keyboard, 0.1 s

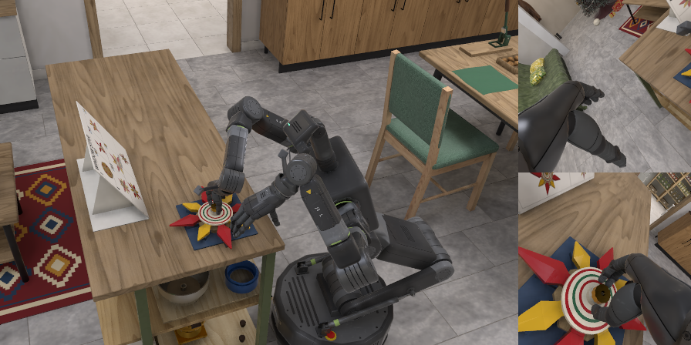R -87 1256 1340, 0 100 0, -39 0 92, 38, tips 15 20 124, 24 73 125, 6 73 126, -10 40 62, -21 39 56. L 43 1020 1020, 0 100 0, 98 0 21, 96, tips 15 12 123, 21 -106 124, 4 -106 125, -13 -107 122, -28 -104 102. Base. Camera 2103, 3 63 77, 100 -5 0

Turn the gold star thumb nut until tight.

R> q6 x1
